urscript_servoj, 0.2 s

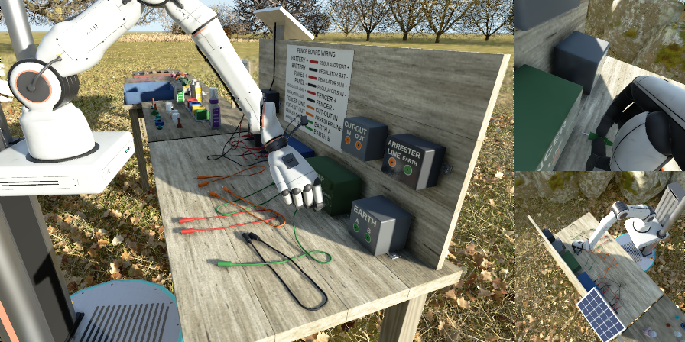R joints -5 46 101 111 -36 -16, 733 -48 30, 31 13 -94, 28 -96 -4, 0, tips 25 54 154, 26 80 156, 9 65 88, -14 62 78, -32 60 71. Torso joints 591. Base. Camera 520 -806 495, 6 91 -42, 100 -7 0
servoj([-0.0791, 0.8032, 1.7649, 1.9373, -0.6340, -0.2797])
rq_move(255)
set_thumb([0.025, 0.054, 0.154])
set_index([0.026, 0.080, 0.156])
set_middle([0.009, 0.065, 0.088])
set_ring([-0.014, 0.062, 0.078])
set_little([-0.032, 0.060, 0.071])
set_torso([0.591])
set_base([0.000, 0.000, 0.0000])

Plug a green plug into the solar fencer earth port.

servoj([-0.0862, 0.8231, 1.7252, 1.9684, -0.6431, -0.3049])
set_thumb([0.026, 0.066, 0.148])
set_index([0.028, 0.069, 0.150])
set_ring([-0.015, 0.062, 0.078])
set_little([-0.031, 0.059, 0.071])
